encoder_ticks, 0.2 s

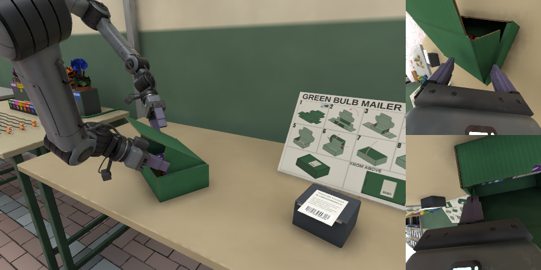R joints 51 32 -133 89 47 -49 82, 451 -151 114, 80 16 -58, -17 98 2, 2. L joints 64 35 -115 80 -13 11 144, 478 82 142, 12 -66 -74, -14 73 -67, 84. Torso joints 655. Base. Camera 374 -795 458, 28 89 -37, 95 -31 -3
2633,2411,534,3065,2581,1495,2984,2,2775,2445,737,2957,1899,2171,3684,84,655,0,0,2048

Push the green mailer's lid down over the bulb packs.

2632,2412,535,3064,2576,1497,2989,0,2753,2408,730,2910,1920,2174,3686,84,656,0,0,2048
